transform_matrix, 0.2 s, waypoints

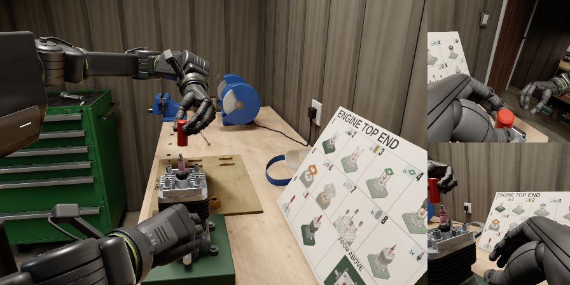R 482 -98 175, -18 76 -63, 79 49 36, 11, tips 13 27 105, 18 51 105, 3 51 105, -10 52 102, -23 53 92. L 456 82 276, -35 -74 -58, -90 43 0, 13, tips 13 -26 105, 20 -51 105, 7 -52 105, -9 -35 47, -18 -35 42. Base. Camera 625 -479 462, -18 92 -35, 98 18 -4
right matrix: -0.581 0.794 -0.180 0.482 0.431 0.488 0.759 -0.098 0.690 0.363 -0.626 0.175; gripper: 0.011; thumb: 0.013 0.027 0.105; index: 0.018 0.051 0.105; middle: 0.003 0.051 0.105; ring: -0.010 0.052 0.102; little: -0.023 0.053 0.092
left matrix: -0.243 -0.905 -0.350 0.456 -0.523 0.426 -0.738 0.082 0.817 0.003 -0.577 0.276; gripper: 0.013; thumb: 0.013 -0.026 0.105; index: 0.020 -0.051 0.105; middle: 0.007 -0.052 0.105; ring: -0.009 -0.035 0.047; little: -0.018 -0.035 0.042
base: 0.000 0.000 0.000

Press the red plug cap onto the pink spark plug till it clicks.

right matrix: -0.582 0.793 -0.180 0.482 0.431 0.488 0.759 -0.098 0.690 0.364 -0.626 0.175; index: 0.018 0.051 0.106; ring: -0.010 0.051 0.102; little: -0.023 0.054 0.092
left matrix: -0.242 -0.907 -0.345 0.463 -0.520 0.422 -0.743 0.048 0.819 0.000 -0.574 0.286; gripper: 0.000; thumb: 0.016 -0.054 0.092; index: 0.018 -0.038 0.100; middle: 0.004 -0.037 0.098; ring: -0.009 -0.036 0.047
